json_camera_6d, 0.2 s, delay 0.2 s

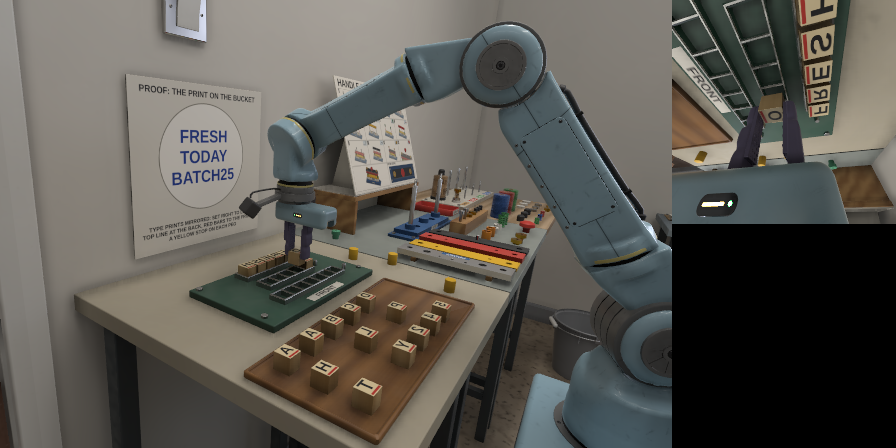R -79 44 735, -7 96 25, -84 -20 51, 23. Camera 291, 8 -96 -25
{"arm": {"position": [-0.079, 0.044, 0.735], "rotation": [-0.538, 0.177, -0.824, -0.839, -0.198, 0.506], "gripper": 0.023}}

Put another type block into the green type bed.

{"arm": {"position": [-0.079, 0.051, 0.736], "rotation": [-0.538, 0.176, -0.824, -0.840, -0.189, 0.508], "gripper": 0.020}}
